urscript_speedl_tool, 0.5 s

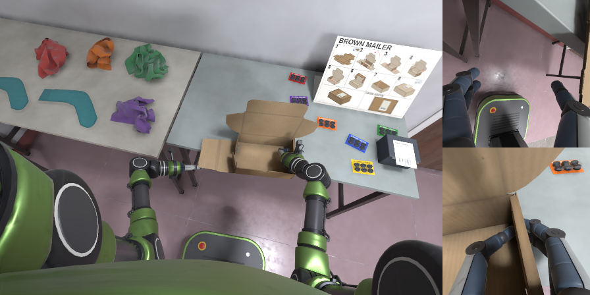R 299 836 425, 21 67 72, 97 -4 -25, 3, tips 0 -8 143, 12 11 147, -12 14 144. L -146 914 372, 43 84 34, 90 -43 -10, 120, tips 0 69 146, 12 -68 146, -12 -68 146. Base. Camera 1642, 0 89 46, 100 0 0

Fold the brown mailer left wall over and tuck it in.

speedl(in_tool([0.000, 0.000, 0.000, 0.00, 0.00, 0.00]), a=5) # right
rq_move(255) # right
set_thumb([0.000, 0.000, 0.000]) # right
set_index([0.000, 0.000, 0.000]) # right
set_middle([0.000, 0.000, 0.000]) # right
speedl(in_tool([0.044, 0.109, -0.114, 0.03, 0.05, -0.01]), a=5) # left
rq_move(12) # left
set_thumb([0.000, -0.001, -0.002]) # left
set_index([0.000, 0.000, 0.000]) # left
set_middle([0.000, 0.000, 0.000]) # left
set_base([0.000, 0.000, 0.000])
